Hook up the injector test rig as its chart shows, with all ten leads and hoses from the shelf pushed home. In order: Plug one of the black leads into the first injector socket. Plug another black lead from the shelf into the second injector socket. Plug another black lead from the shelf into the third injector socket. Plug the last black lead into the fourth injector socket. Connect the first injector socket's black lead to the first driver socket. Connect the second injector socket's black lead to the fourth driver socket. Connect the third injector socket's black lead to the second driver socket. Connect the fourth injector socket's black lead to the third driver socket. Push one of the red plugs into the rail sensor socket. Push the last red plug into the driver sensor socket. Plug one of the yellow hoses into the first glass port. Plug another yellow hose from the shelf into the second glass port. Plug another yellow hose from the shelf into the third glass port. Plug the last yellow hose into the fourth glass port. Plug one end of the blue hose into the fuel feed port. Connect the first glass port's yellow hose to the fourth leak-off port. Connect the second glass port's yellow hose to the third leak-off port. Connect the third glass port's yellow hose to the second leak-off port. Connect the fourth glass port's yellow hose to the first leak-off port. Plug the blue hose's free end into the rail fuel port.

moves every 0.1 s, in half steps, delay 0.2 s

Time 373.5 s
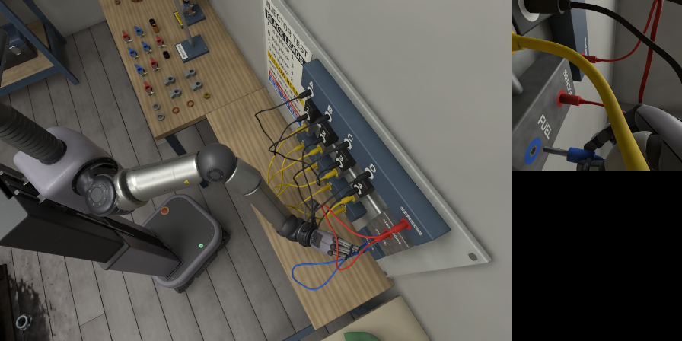C566 R548688276594512469500407464002t510528605i514549606m506538552r492536547e465650321

Rt502511497
hold
hold
hold
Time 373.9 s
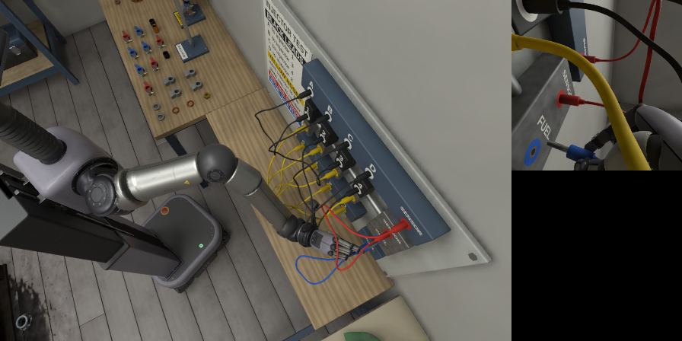C566 R548688276594511469499407464003t512528605i513549606m506538553r492536547e465650321

hold
hold
hold
R499508506
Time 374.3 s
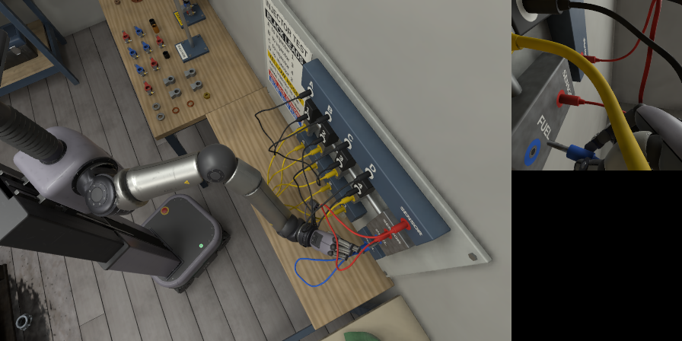C566 R548688276594511469499407464003t512528605i513549606m506538553r492536548e465650321

R500516510
R502520513
R507514512
R507508510
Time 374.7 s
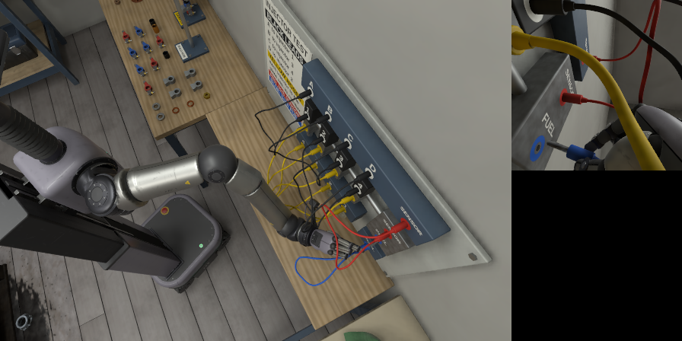C566 R548690277594511469499407464003t512528605i513549606m506538553r492536548e465651321

hold
hold
R498496501
R498496501
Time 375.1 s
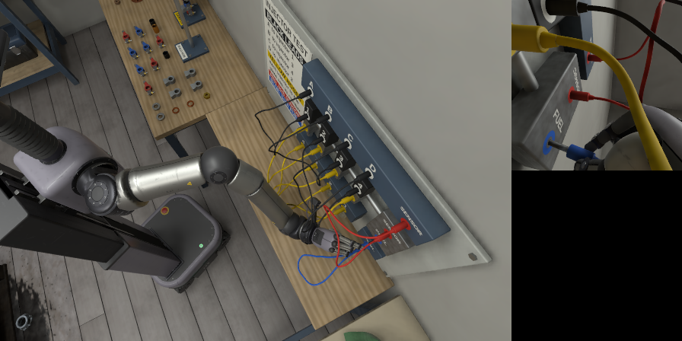C566 R549692279594511469499407464003t512528605i513549606m506538553r492536548e465654321

hold
hold
R502498503493500500500t502515495i503486495m500500501
R506498505484498502500t502517494i503484494
R508498504480496503500i503483494m500500499
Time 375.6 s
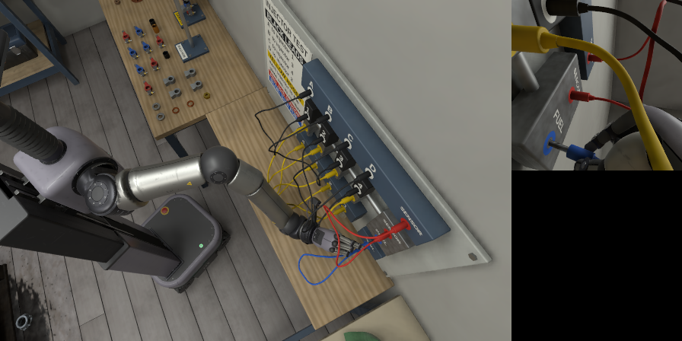C566 R549692279594511469499407464003t512528605i513549606m506538553r492536548e465654321

R507496502478496504500t502517494m500500499
R507494502478496504500t502518494i502482493r500500499
R508494504475498504500t502521492i502479491
R508496504475498504500t502524490i502476489
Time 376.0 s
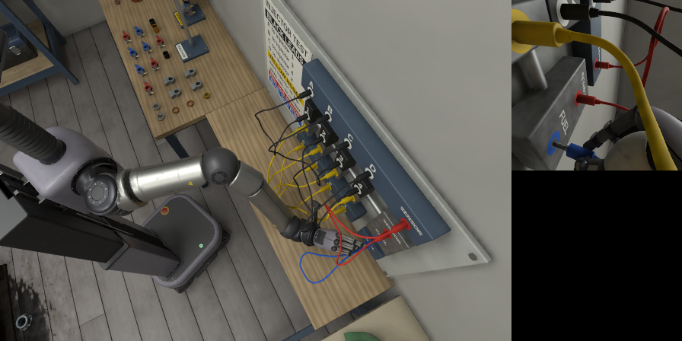C566 R551691279595509469501403475002t513529605i515549607m506538553r492536548e466656321

R508496504481498505500t503527488i504473487
R510494503496498508500t504529486i506471485
R511494504514498512500t505532485i507469483
R510494507526498515500
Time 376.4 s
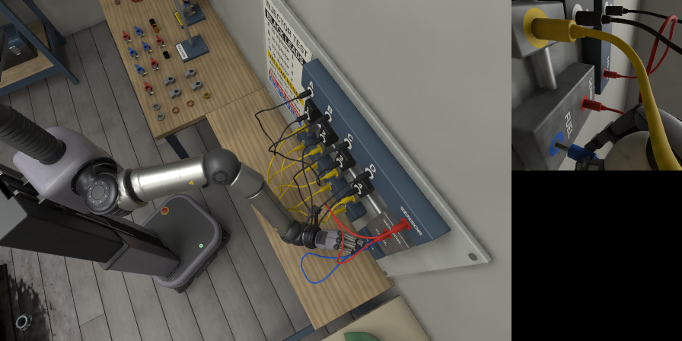C566 R552691279595507469504401488002t512529605i513549606m506538553r492536547e466659322

R510496507531500517500
R512498506533500517500
R514498505533500517500
R512498503533500517500e489456496
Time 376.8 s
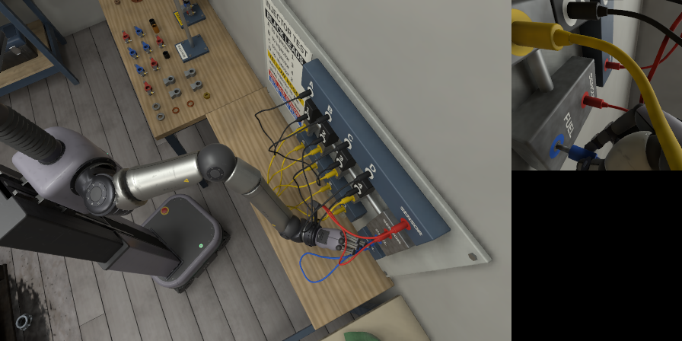C566 R552690280594519472512404474001t511530605i513549606m506538553r492536547e465653322

R511496504531498517500
R511498504521498511500
hold
hold
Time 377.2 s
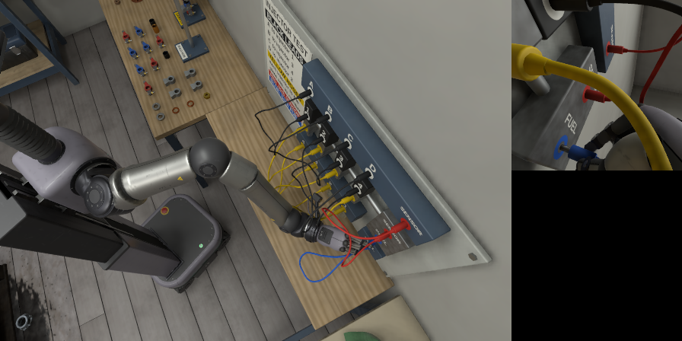C566 R553690280591533477521412457001t511530605i513549606m506538553r492536547e463645322

R508502504501500502500
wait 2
R504500502t504523490i504477489m500500502r500499502
R500500500t503508496i502493496m500497504r500499504
Rt502496499i500504499m500499508r500498508
R498500501502498499500t502495499i499506499
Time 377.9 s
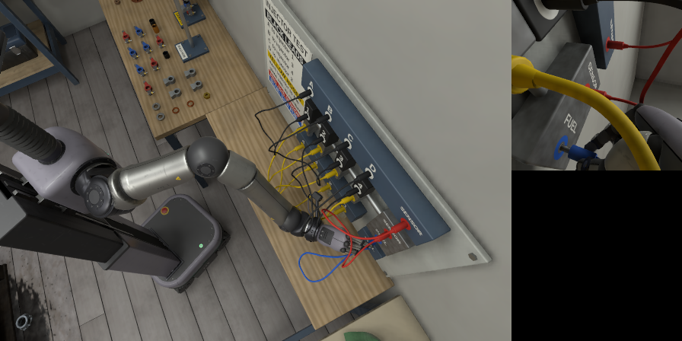C566 R553690280591535478522414454001t511529605i513549606m506538553r492536547e462643321

R490498497504488495500t501495500i498506500
R483498491508476487500r500500502
R477498483509468483500t500499500i499501500m499500502
R477500483510464480500
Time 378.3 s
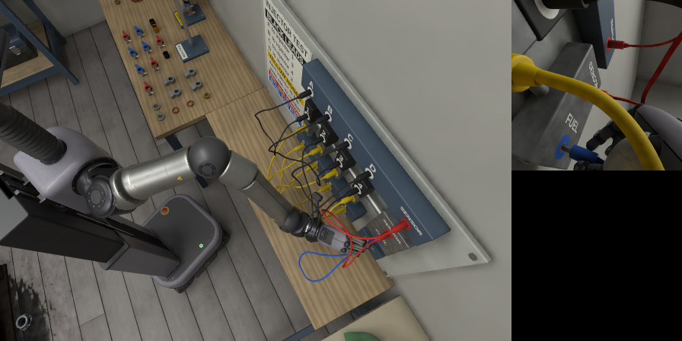C566 R553690280592535480523414454008t513525604i513554605m506537561r492534554e462642321

R481502485510462480500i500499500m500500501
R484502489508464481500
R488500494506474488500
hold
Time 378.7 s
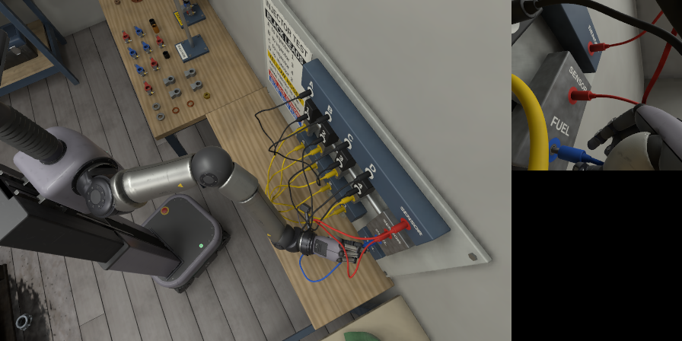C566 R550690278597525501522414454009t513524604i512555605m505536563r492534555e464645315

hold
hold
hold
R502500499i500499500
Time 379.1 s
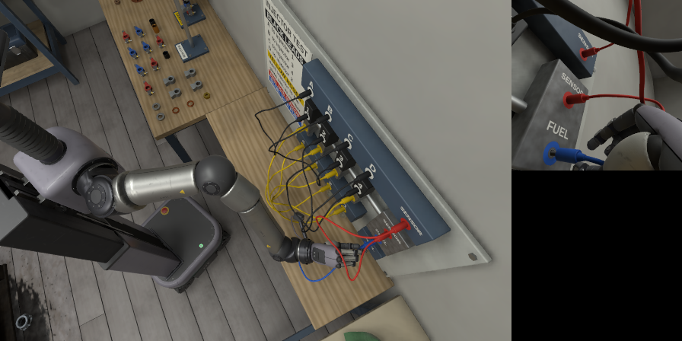C566 R549690277597519513523414455009t513524604i513555605m506537562r492534555e465647312

R502502499t500503500i501495500
R502500499
R501500502t500503500i501495500
R508498507t500503500i500496500
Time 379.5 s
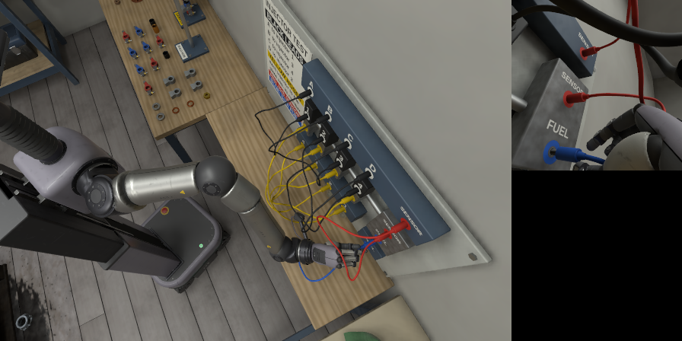C566 R549690277597519513523414455007t513525604i513552605m506537563r492534555e465648312

R517498512t500503500
R522496516
R525498519t500499500
R527500519500500500500t502507498i502491497m500500499r500500499
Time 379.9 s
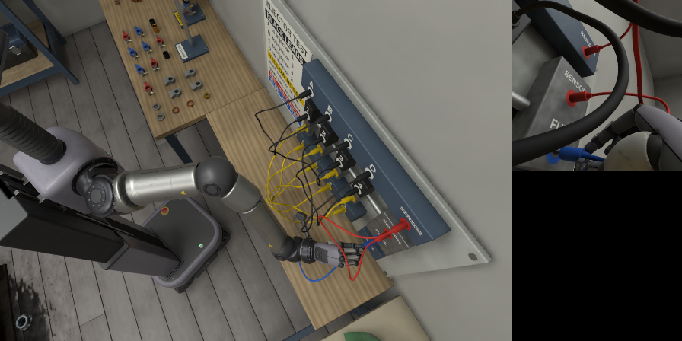C566 R551690278597519512523414454002t512528604i513549606m506537562r492534555e465648312

R526500518t502509497i502489496m500500498r500500498
R521498514t502510497i502488496m500500498
R519498515t502511497i502488496m500500498r500500498
R509498508t502513497i502488496
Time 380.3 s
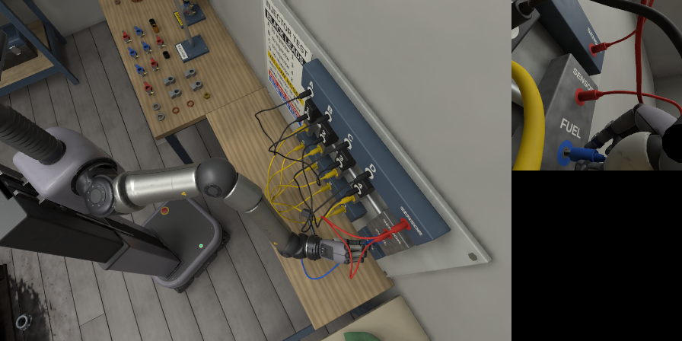C566 R554690279597519512523414454003t512527604i514548605m506537560r492534554e466650312

R496498501i502487495r500500498
R492498499t503515495i502486494
Rt503516495i503485494m500500499
Rt503518494i503483493r500501499
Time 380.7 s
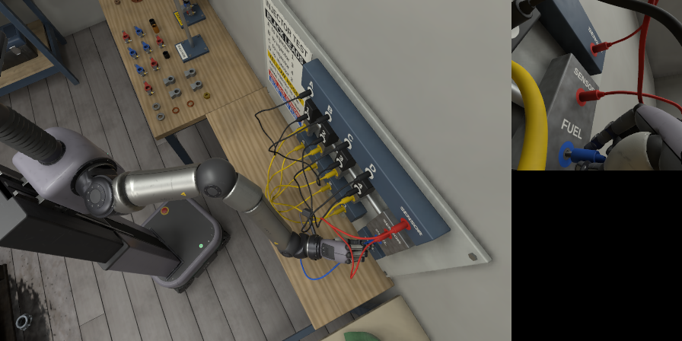C566 R554690280597520512523414454003t511526604i513547605m506537559r492534552e466650312

Rt503518494m500500498
Rt503519493i501481491r500501499
Rt504521493i500480491m500500498r500500498
Rt504522492i500480490m500500498
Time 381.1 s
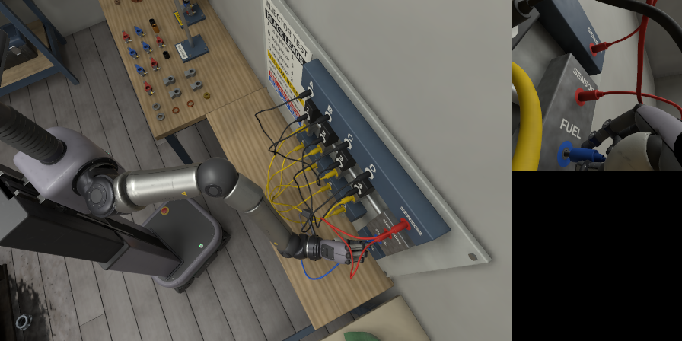C566 R554690279597520512523414454003t511527604i518547606m506538558r492535551e466649312

Rt504521492i501480490
R497498500t504514495i502488495m500499500r500500501
Rt502504499i500500499m500499503r500499504
Rt502498500i499507500r500499505
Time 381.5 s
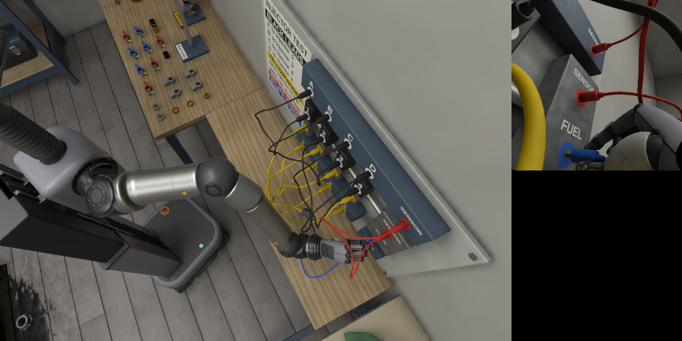C566 R554690280597519512523414454003t510527604i514547605m505538558r492535550e466649312

R494498499t502497500i498508500m500499504r500499505
R484496499i499508500m500499504r500500504
R476492498t502499500i500504500
R466492498t501500500i500501500m499500502r500500501
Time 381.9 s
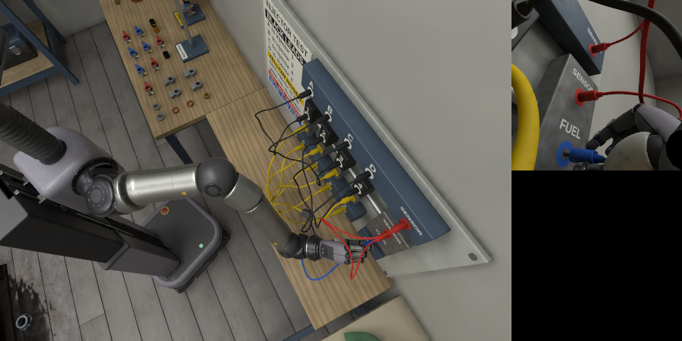C566 R554690279597520512523414454008t512524605i513553605m506537561r492534555e466649312

R465490497i500499500m499500500r500500499
Rt500501500m500500499
R487496500
hold
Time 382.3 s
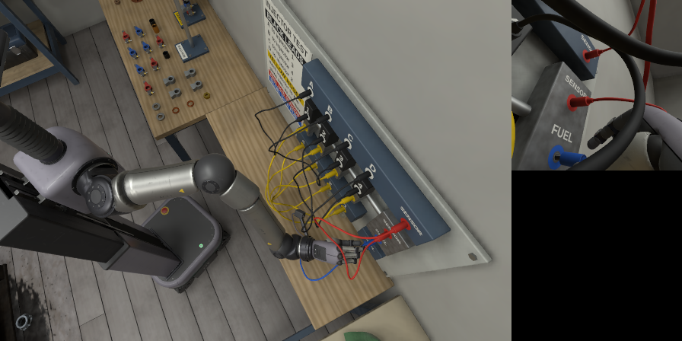C566 R549689279597519512523414454010t513523605i513555605m505536564r492534556e465646313

hold
hold
hold
hold
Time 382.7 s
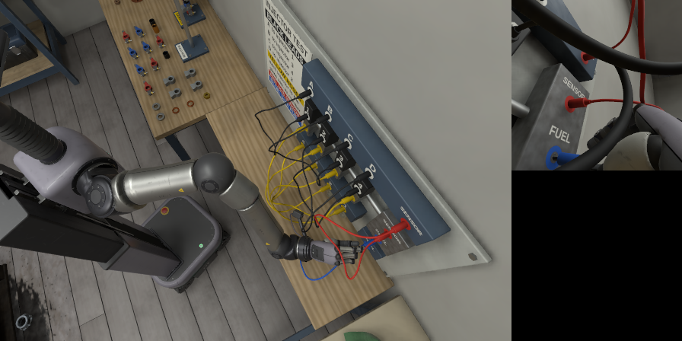C566 R548689279597519512523414454009t513524605i513555605m505536563r492534555e465646313

R497498500
R494500495
R492504489
R498506491
R509504496
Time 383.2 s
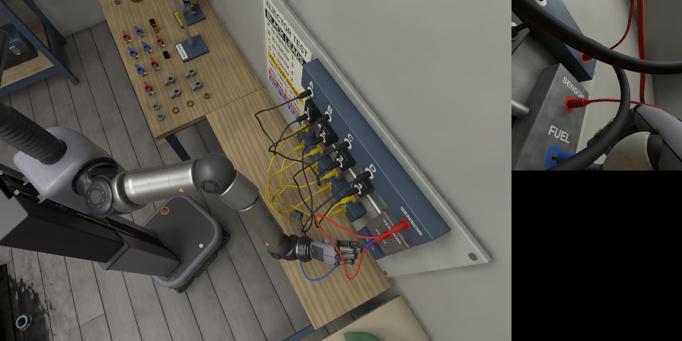C566 R548689278597519512523414454009t513524605i513555605m505536563r492534555e465646313

R511502502
R507500502
hold
hold
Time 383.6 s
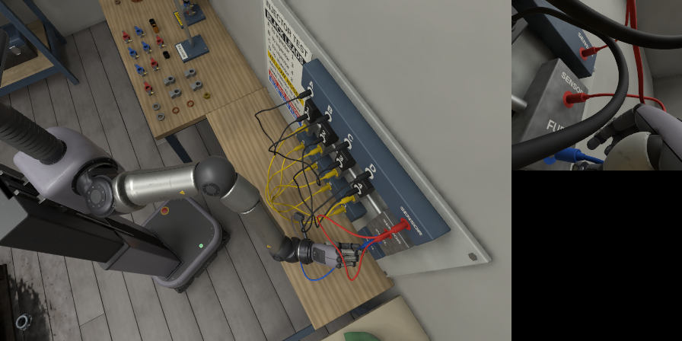C566 R549690277597519512523414454009t513524605i513555605m505536563r492534555e465647312

hold
Rt499505500i500496500
hold
Rt499505500i500496500
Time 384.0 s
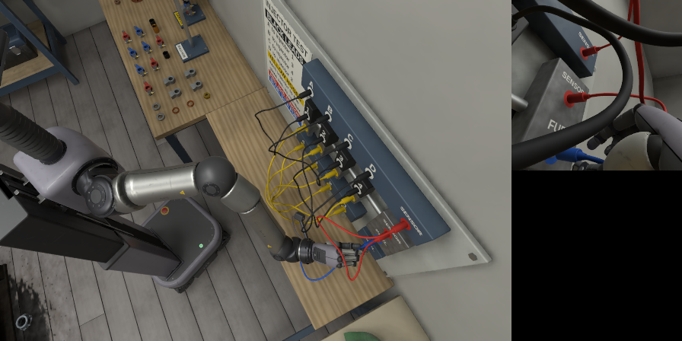C566 R549690277597519512523414454009t513524605i513555605m505536563r492534555e465647312

Rt500504500i500496500
Rt501506498i501494498m500500499
Rt502520492i503481492m500500498r500500498
Rt504531484i506472484m500500497
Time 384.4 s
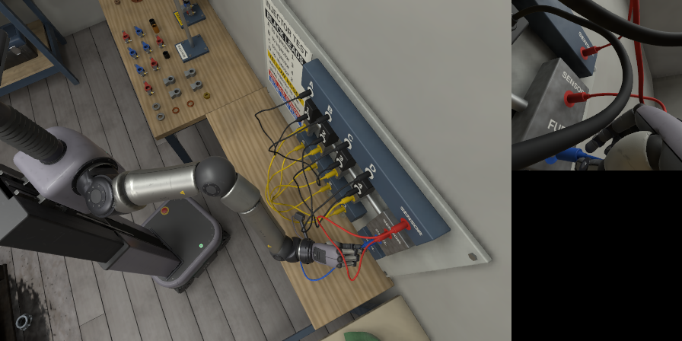C566 R549690277597519512523414454001t512530605i513550605m505536563r492534555e465647312

Rt505533481i507470481r500500497
R498496501m500500497
R508496507t504531482i506471482r500500498
R517496512t504529484i506473484m500500497r500500498
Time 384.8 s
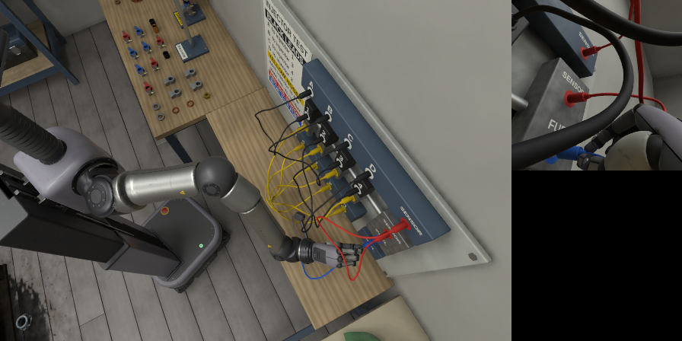C566 R549690277597519512523414454000t513533604i514547604m505537560r492534553e465647312

R525498519t503526486i505475486r500500498
R530498523t503523488i505477488m500500497r500500498
R535500526t503522490i504479490r500500498
R539500528t503521490m500500498r500500498
